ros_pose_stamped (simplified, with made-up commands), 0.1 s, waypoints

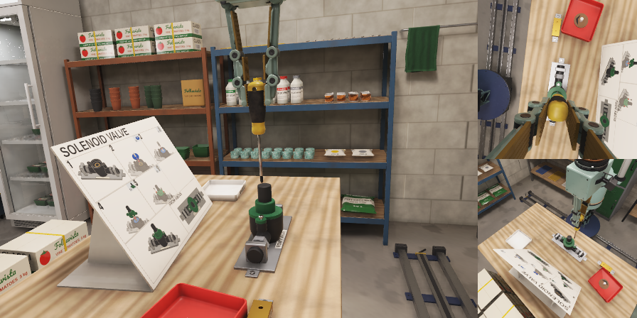R 670 283 328, 0 -2 -100, 100 0 0, 31. Camera 520 949 362, 27 -93 -23, -96 -27 -6
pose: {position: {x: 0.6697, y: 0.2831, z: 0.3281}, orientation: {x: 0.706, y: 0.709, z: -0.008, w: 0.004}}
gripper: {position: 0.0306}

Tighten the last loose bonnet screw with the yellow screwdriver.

pose: {position: {x: 0.6692, y: 0.2938, z: 0.2677}, orientation: {x: 0.468, y: 0.884, z: -0.002, w: -0.001}}
gripper: {position: 0.0007}
